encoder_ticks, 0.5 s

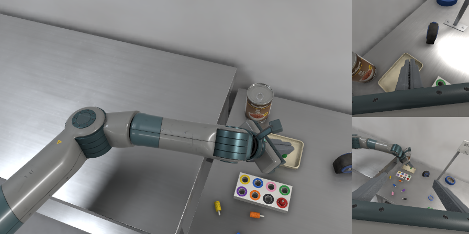R joints 81 37 -26 103 -86 87 -2, 634 -148 428, 43 76 -48, 89 -45 7, 128. L joints 81 34 -76 76 -130 65 47, 897 262 85, 69 1 -72, 2 -100 0, 2. Torso joints 575. Camera 523 -50 987, 14 51 -85, 91 -41 -9
2971,2474,1753,3222,1064,3043,2023,128,2972,2436,1180,2917,569,2783,2586,2,575

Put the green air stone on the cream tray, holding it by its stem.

2970,2474,1753,3223,1064,3043,2023,128,2950,2431,1163,2861,547,2737,2600,0,576
